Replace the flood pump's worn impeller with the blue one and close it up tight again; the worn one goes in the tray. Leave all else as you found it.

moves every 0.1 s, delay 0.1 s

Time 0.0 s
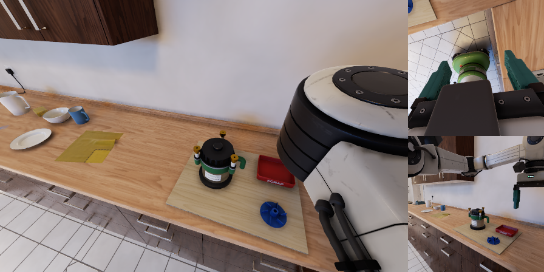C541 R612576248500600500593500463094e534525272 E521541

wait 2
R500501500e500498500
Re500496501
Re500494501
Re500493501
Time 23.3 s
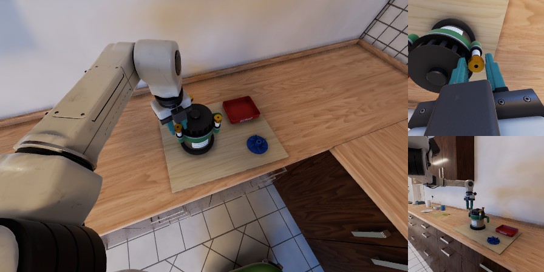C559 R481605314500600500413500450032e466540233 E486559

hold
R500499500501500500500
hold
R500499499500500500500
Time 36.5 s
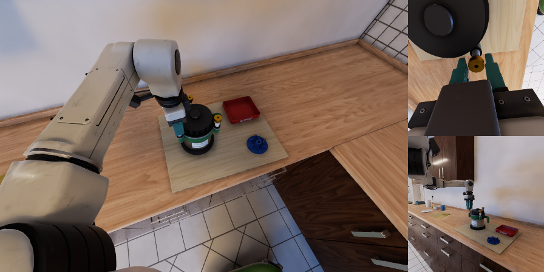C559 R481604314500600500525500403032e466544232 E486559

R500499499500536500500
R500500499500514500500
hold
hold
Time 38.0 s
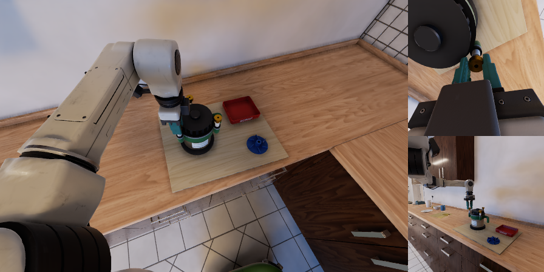C559 R481604314500600500507500400024e466543232 E486559

R500499500500439500500
R500499500500439500500
R500499500500439500500e501506500
R500499500500439500500
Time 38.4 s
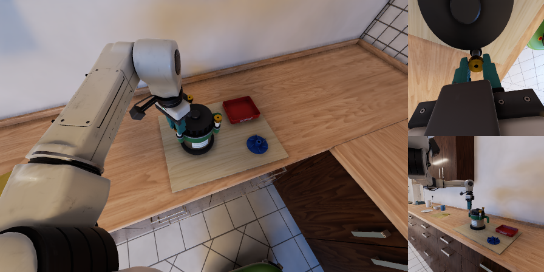C559 R481604314500600500581500442024e466546232 E486559

R500499500500439500500
R500499500500439500500e502508500
R500499500500439500500
R500499500500439500500e502507500
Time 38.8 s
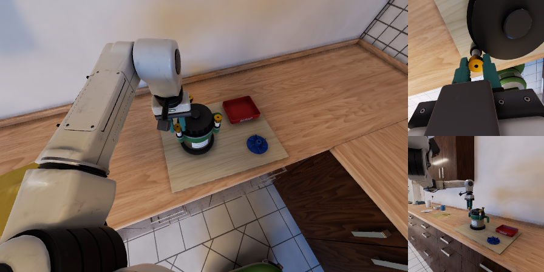C559 R481604314500600500596500527024e467549232 E486559

R500499500500438500500
R500499500500438500500
R500499500500439500500e503510501
R500497500500439500500
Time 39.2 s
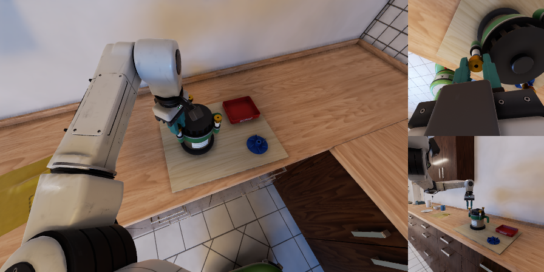C559 R481604314500600500539500592024e468554232 E486559

R500497500500439500500e503509501
R500497500500439500500
R500497500500439500500e504510501
R501500500500439500500
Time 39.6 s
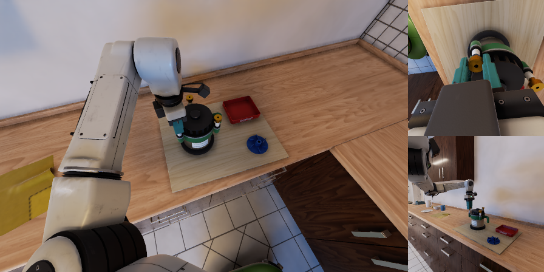C559 R481603314500600500453500588024e470558233 E486559

R500500500500452500500
R500500500500476500500
hold
hold
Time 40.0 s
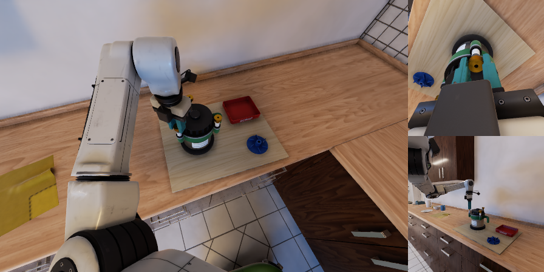C559 R480603314500600500409500541024e472562233 E486559

R501496499
R501491499500503500500
R500486498500518500500e493483498
R499485495500535500500e488471493
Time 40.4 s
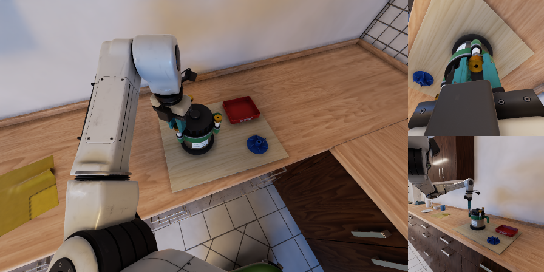C559 R481602314500600500409500542024e471561233 E486559

R496488485500548500500e488475483
R494495476500555499500e491486475
R493501472500557499500e493493471
R494506472500558500500e495495471
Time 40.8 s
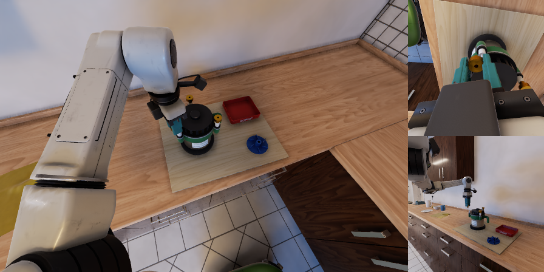C559 R479598308500600500453500588024e467552227 E486559

R495516475500559500500e497499473
R495528479500559500500e500505477
R496543484500558500500e503513483
R497555488500557500500
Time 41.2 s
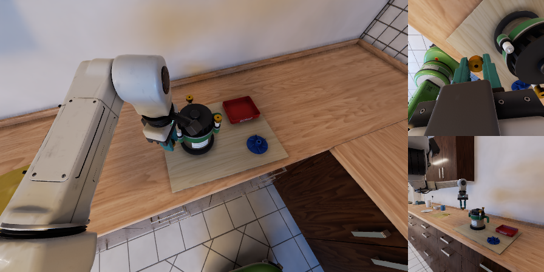C559 R477603298500600500525500597024e466552216 E486559

R498563491500555500500
R498564492500549501500
R500557495500534501500
R500547497500519500500
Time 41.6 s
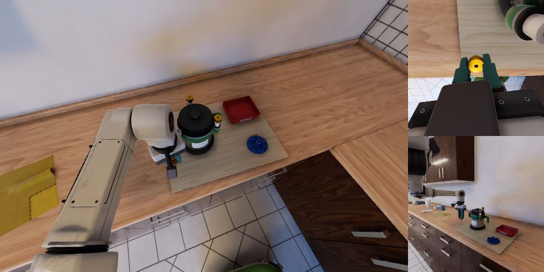C559 R475630293500600500591500541024e469561211 E486559

R500532499500508500500
R500519500
R500508500
hold
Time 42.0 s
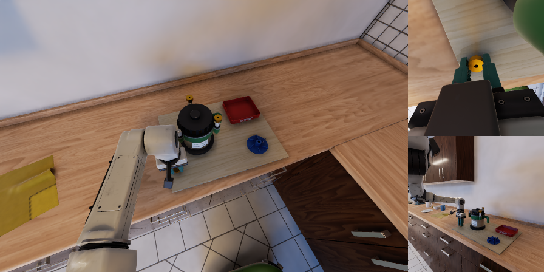C559 R475645292500600500597500524024e472568212 E486559

hold
R500502500500500500513
hold
hold
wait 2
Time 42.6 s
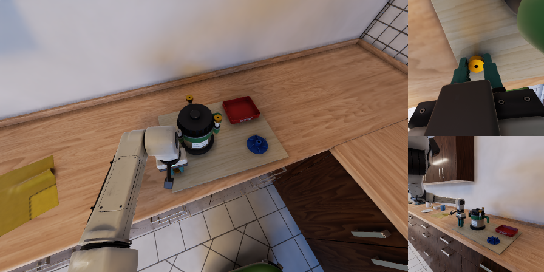C559 R475646292500600500597500524027e472568212 E486559

hold
R500490500500501500500
R500476500500504500500
R501459502500512500500e489475499
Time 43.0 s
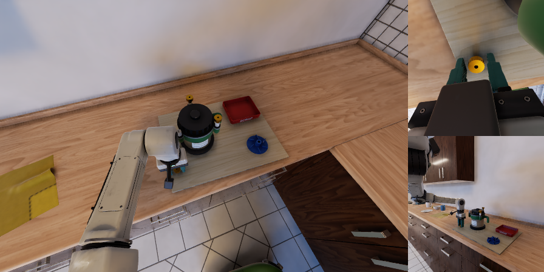C559 R475645292500600500597500524037e471568212 E486559

R502444506500524500500e486465504
R503435512500533500500e486459510
R504433517500536500500e488458516
R506439524500536500500e491460523
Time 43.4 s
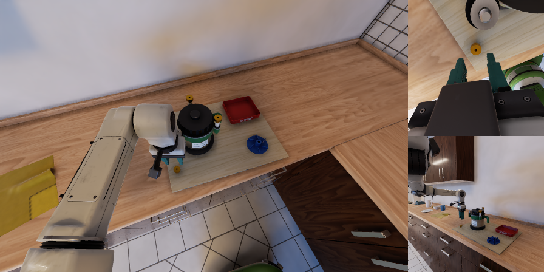C559 R476623295500600500600500493037e466555214 E486559

R508451532500536500500
R509470535500533500500
R508493533500527500500
R505505524500518500500
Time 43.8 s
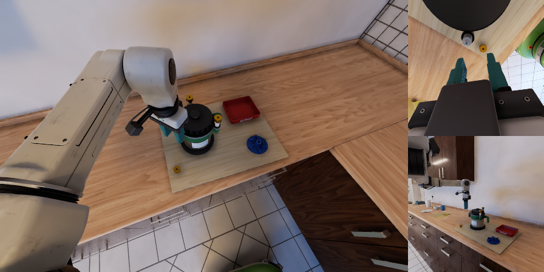C559 R479603307500600500583500444037e464541226 E486559

R503505511500508500500
R501501502500502500500
hold
hold
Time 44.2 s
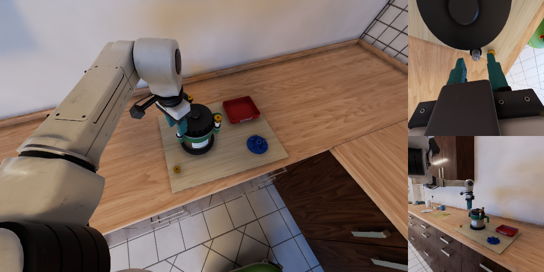C559 R481604314500600500572500431037e466542233 E486559

R500507500500500500496
R500515500
R500519500
R500516500
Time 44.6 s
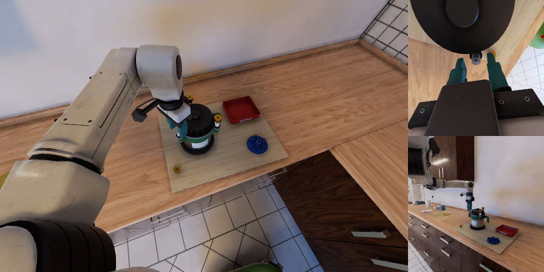C559 R481608314500600500572500431037e466544233 E486559

R500510499
hold
hold
hold
hold
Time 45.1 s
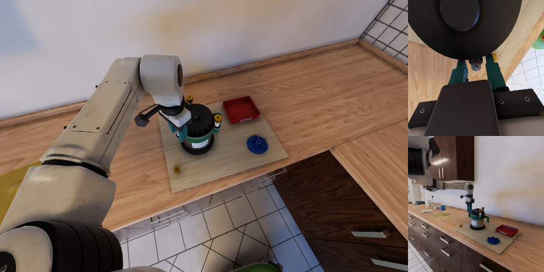C559 R481612314500600500572500431033e467546232 E486559

hold
R500500500500500500466
Re499496500
hold
R500499500
hold
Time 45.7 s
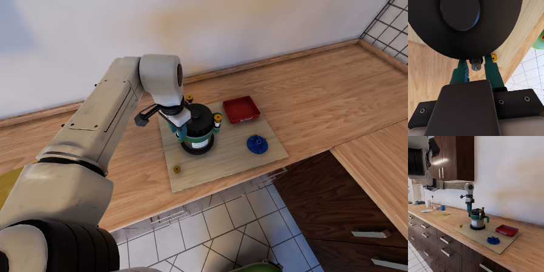C559 R481612314500600500572500431025e466545233 E486559

hold
hold
hold
R500495500
R500486500
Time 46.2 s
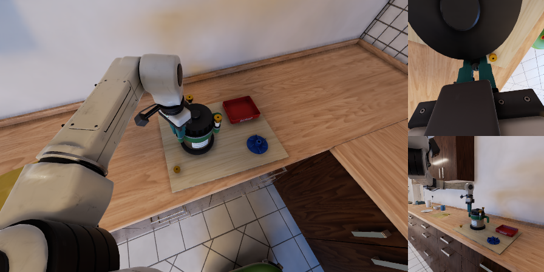C559 R481612314500600500572500431014e466545233 E486559

R500478500
R500475500
R504482492500496500500
R512493480500488500500
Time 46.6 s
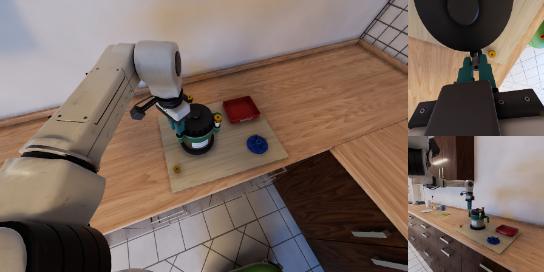C559 R481604314500600500572500431014e466541232 E486559

R519507468500479500500e497507475
R523522461500470500500e498516467
R521537464500466499500e502527470
R515550474500466499500e507536478
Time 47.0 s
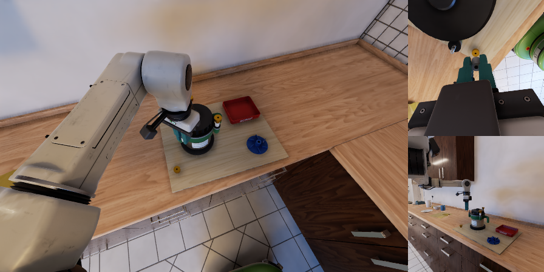C559 R487606302499600500589501455014e464545222 E486559

R509558485499467500500e510539487
R506561491499469500500e513540492
R504557494500473500500e514537494
R502548496500478500500e513531495
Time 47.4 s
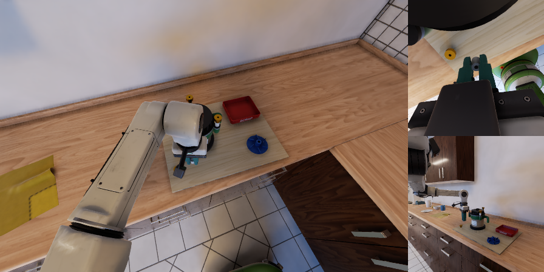C559 R492630294500600500600500501014e468560215 E486559

R501536498500485500500e511523498
R500523500501493501500e507513499
R500513500
R500505500500500500500
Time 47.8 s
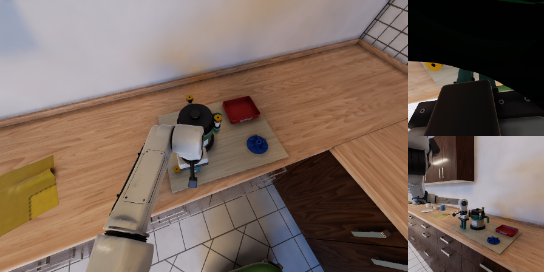C559 R493645293500600500597500524014e473571214 E486559

hold
hold
R500501500500500500528
hold
hold
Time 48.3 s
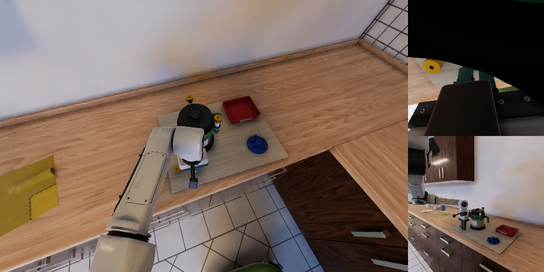C559 R493647293500600500597500525014e473571214 E486559

hold
hold
hold
R500497500
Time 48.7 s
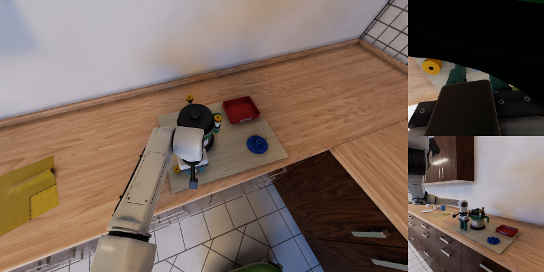C559 R493648293500600500597500525039e473572214 E486559

R500485500
R500469500500502500500
R502451502500511500500
R504439506500522500500e484463509
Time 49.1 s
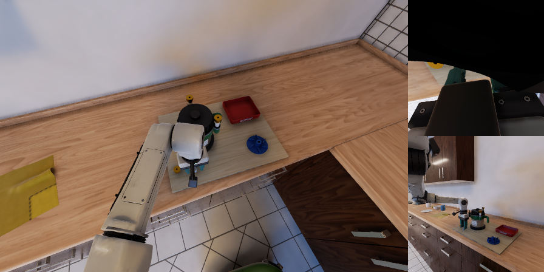C559 R493641293500600500597500524042e472569214 E486559

R506434509500536500500e484455515
R508435512500547500500e487453520
R510443514500554500500e491457522
R512454516499557500500
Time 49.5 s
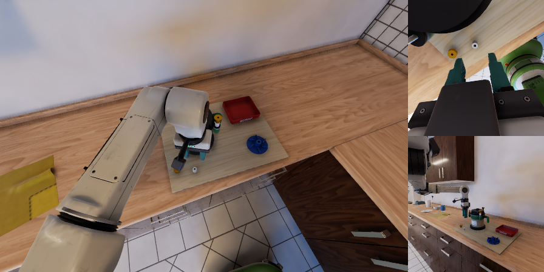C559 R495615296500600500597500475042e466551219 E486559

R513470518500558500500
R513483519500558500500
R513493519500558500500
R513498519500558500500
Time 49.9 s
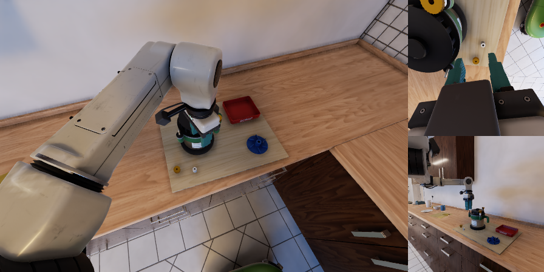C559 R500600304500600500546500411042e465540229 E486559

R514500519500558500500
R513500520500558500500e507503523
R514500520500559500500e507502522
R514500520500558500500e507498522
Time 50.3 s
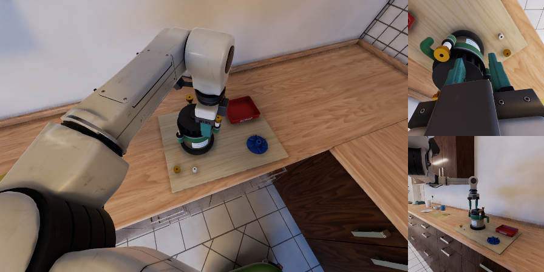C559 R505600311500600500473500404042e467540239 E486559

R514499520501558500500e508494523
R513500519500556500500e508495521
R510500515500547500500e507501516
R508500511500534500500e506504512
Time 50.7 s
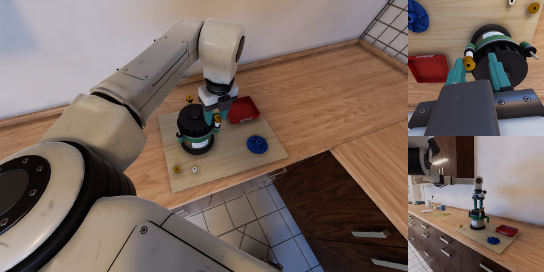C559 R512600320500600500406500466042e471538249 E486559

R504499506500519500500
R502499502
hold
hold
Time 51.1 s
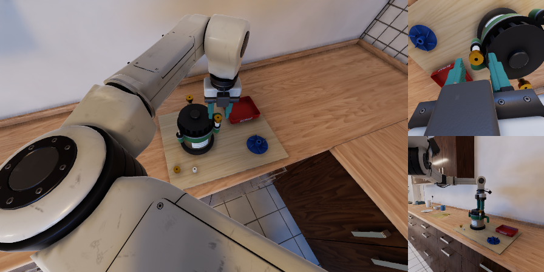C559 R514600324500600500400500498042e473539252 E486559

hold
R500505500
R500510500
R500512500
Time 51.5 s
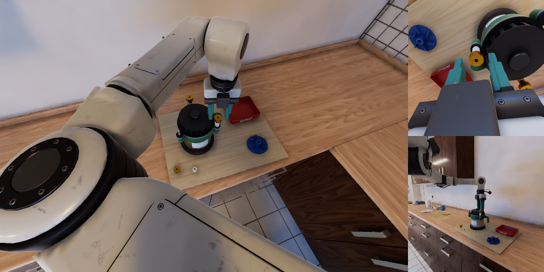C559 R514601324500600500400500498042e473539252 E486559

R500511500
R500507500
hold
hold
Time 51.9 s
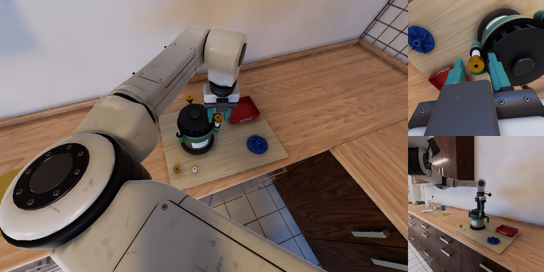C559 R514605324500600500400500498042e473542252 E486559

hold
R500500499500500500460
R500500499500500500460
R500500500500500500460
hold
R501499500501500500460
hold
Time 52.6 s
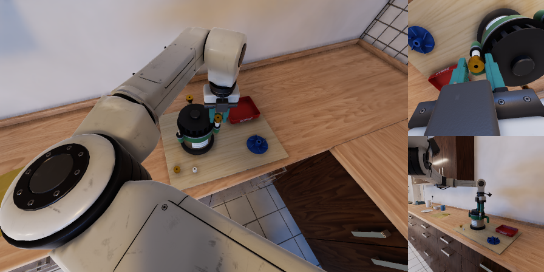C559 R514605324500600500400500498027e473542252 E486559

hold
hold
R500499500500487499500
R500499500500463499500
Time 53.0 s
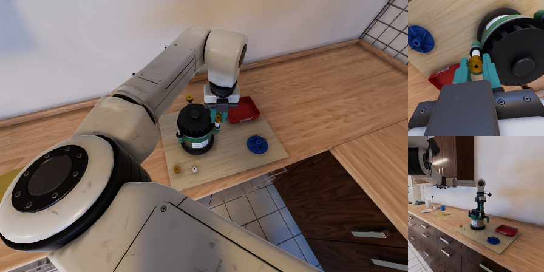C559 R514605324500600500400500496024e473542252 E486559

R500499500500445500500e501505500
R500499500500439500500
R500499500500438500500
R500499500500438500500e501508499
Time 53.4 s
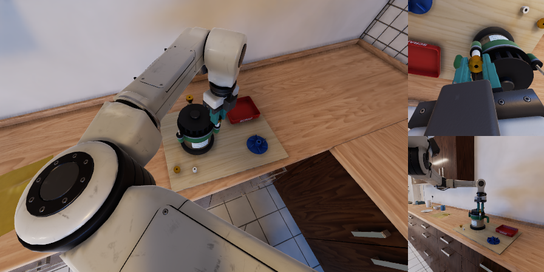C559 R514605324500600500432500427023e473545252 E486559

R501499500500439500500
R501499500500439500500
R501499500500439500500e502509499
R500499500500439500500
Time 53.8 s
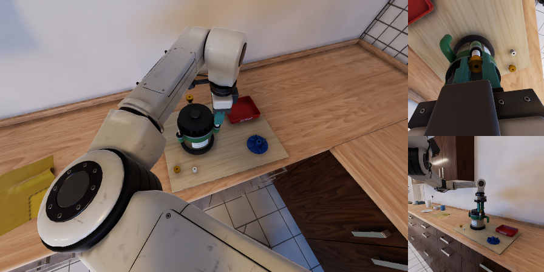C559 R514605323500600500504500400023e474549251 E486559

R500499500500439500500
R500499500500438500500e503511499
R501499500500438500500
R501499500500439500500
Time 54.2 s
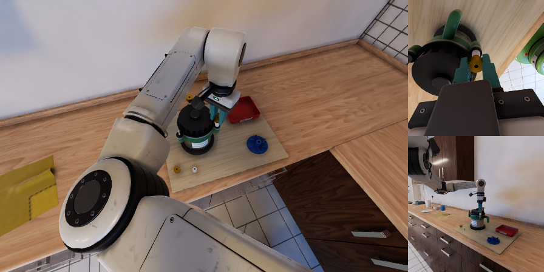C559 R514605323500600500587500450023e475554251 E486559

R500499500500439500500e504512499
R500499500500439500500
R500499500500438500500
R500499500500438500500e506514500
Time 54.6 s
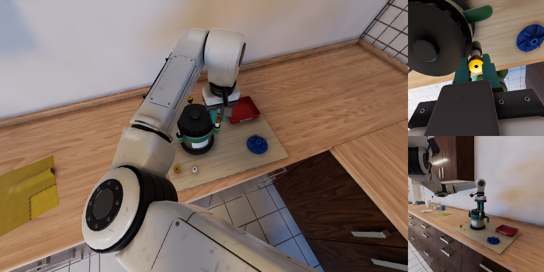C559 R514605323500600500597500526023e477559250 E486559

R500498500500439500500
R500497500500439500500
R500496500500439500500e508513502
R500496500500439500500e508512502
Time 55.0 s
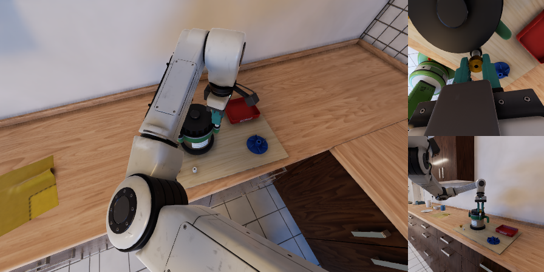C559 R514605323500600500529500596023e480566250 E486559

R500496500500439500500e509514502
R500496500500438500500e510515503
R500496500500452500500
R500496500500476500500
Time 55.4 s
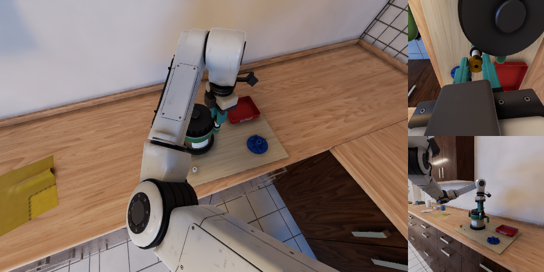C559 R514605323500600500453500588023e484573251 E486559

hold
hold
R500496500500500500500
R500496500500500500510
R500498500500502500509e497495500
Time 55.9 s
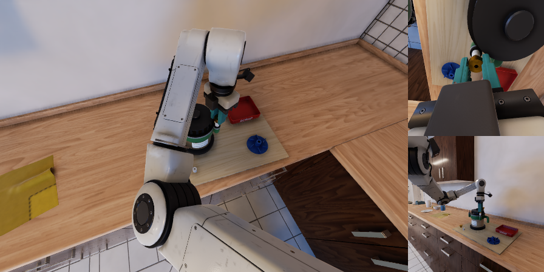C559 R514605323500600500435500576023e485574251 E486559

R500499500500503500500e495492499
R500499500500504500500e494491499
R500500499500509500500e492487500
R501500500500528500500e481467499
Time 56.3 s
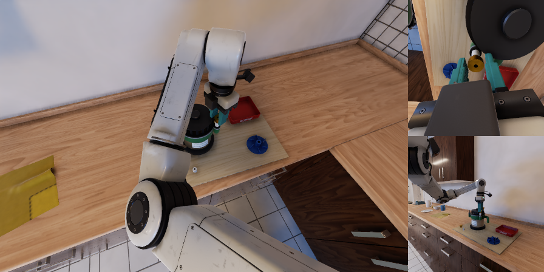C559 R514605324500600500439500580032e484572251 E486559

R500500499500548500500e476451500
R499500499500557500500e482459500
R500501499500559500500
R500500499500559500500
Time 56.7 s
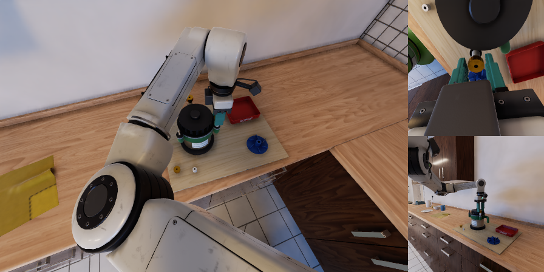C559 R514605324500600500503500600032e476557251 E486559

R500499500500559500500e496486501
R500500500499559500500
R500499500499559500500
R501499500500559500500e498491501
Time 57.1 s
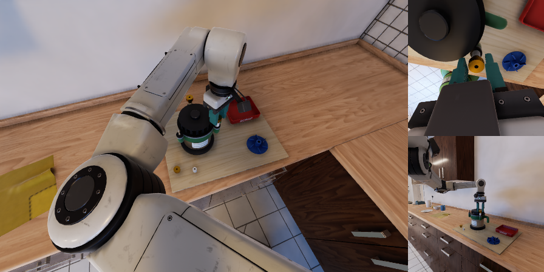C559 R514605324500600500578500562032e474551251 E486559

R500499500500559500500
R500500499500559500500e497489500
R500500500500559500500
R500500500500559500500
